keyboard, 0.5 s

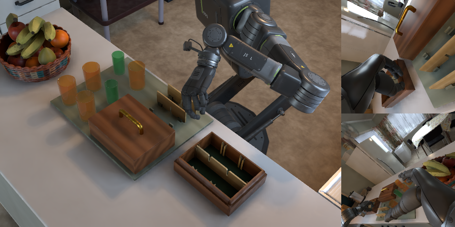R -204 737 1347, 55 19 -81, -83 2 -56, 96, tips 15 -12 123, 21 106 124, 4 106 125, -13 107 122, -28 104 102. L 97 943 878, 23 90 -37, 72 10 69, 14, tips 15 -32 124, 23 -61 126, 6 -61 125, -10 -40 66, -21 -39 60. Base. Camera 1039, 1 73 68, 100 -2 0

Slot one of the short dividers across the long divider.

R> a1 L> a50 f4 w103 k1 q1
